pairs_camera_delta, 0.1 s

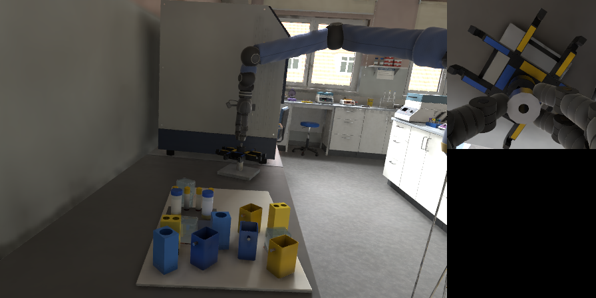R 86 -59 1463, -7 97 23, -8 -23 97, 23, tips 0 -24 175, 15 21 178, -15 23 177. Base. Camera 463, 7 -97 -24

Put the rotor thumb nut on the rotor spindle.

position x=+0 y=+3 z=+0 rotation rx=-0.2 ry=-0.1 rz=+0.4 grip=-15 thumb thumb_x=+0 thumb_y=+11 thumb_z=-3 index index_x=+0 index_y=-9 index_z=-3 middle middle_x=+0 middle_y=-10 middle_z=-3 | base forward=+0 left=+0 turn_left=+0.0
